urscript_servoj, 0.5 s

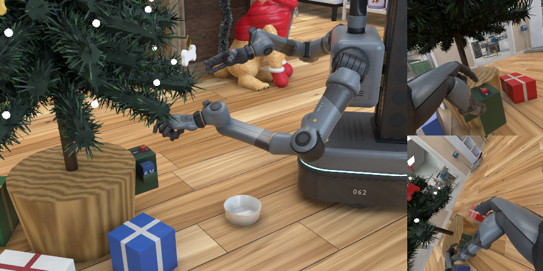R joints 30 59 -20 123 -137 45 -51, 573 -45 492, 40 91 -14, 86 -42 -29, 96, tips 17 -13 122, 29 106 124, 6 107 125, -18 107 121. L joints 21 43 -31 94 -18 -49 98, 715 287 312, 64 -10 -76, -68 -53 -51, 38, tips 16 -9 124, 27 -83 125, 6 -44 75, -13 -40 67. Torso joints 13. Camera 201 1793 1030, 21 -88 -42, -97 -22 -4
servoj([0.5199, 1.0227, -0.3530, 2.1503, -2.3959, 0.7809, -0.8985]) # right
rq_move(0) # right
set_thumb([0.017, -0.013, 0.122]) # right
set_index([0.029, 0.106, 0.124]) # right
set_middle([0.006, 0.107, 0.125]) # right
set_ring([-0.018, 0.107, 0.121]) # right
servoj([0.3692, 0.7422, -0.5345, 1.6385, -0.3181, -0.8471, 1.7060]) # left
rq_move(155) # left
set_thumb([0.016, -0.009, 0.124]) # left
set_index([0.027, -0.083, 0.125]) # left
set_middle([0.006, -0.044, 0.075]) # left
set_ring([-0.013, -0.040, 0.067]) # left
set_torso([0.013])

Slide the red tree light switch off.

servoj([0.5190, 1.0231, -0.3532, 2.1499, -2.3955, 0.7786, -0.8992]) # right
servoj([0.4490, 0.7112, -0.5499, 1.5223, -0.3060, -0.8031, 1.7036]) # left
rq_move(156) # left
set_index([0.027, -0.082, 0.125]) # left
